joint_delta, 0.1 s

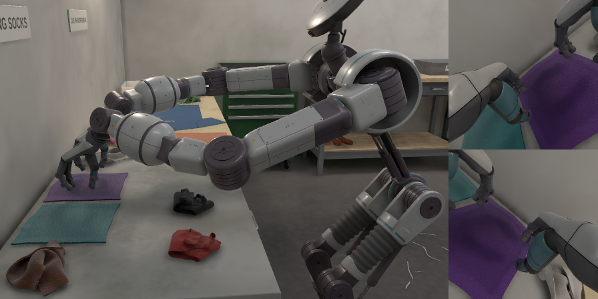R joints 111 38 -88 69 68 -50 28, 977 -236 852, -1 0 -100, 98 18 -1, 49, tips 21 24 153, 30 93 155, 6 93 155. L joints 97 11 -60 63 38 -69 34, 978 -37 854, -1 0 -100, -99 17 1, 49, tips 21 -23 153, 30 -92 155, 6 -93 155. Torso joints 391. Base. Camera 666 1332 1394, -12 -95 -30, -99 12 1

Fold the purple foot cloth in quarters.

R488497501495492511502499t500500500i500499500m500500499 L489497498494489515504499t500500500i500500500m500500500 B500500500
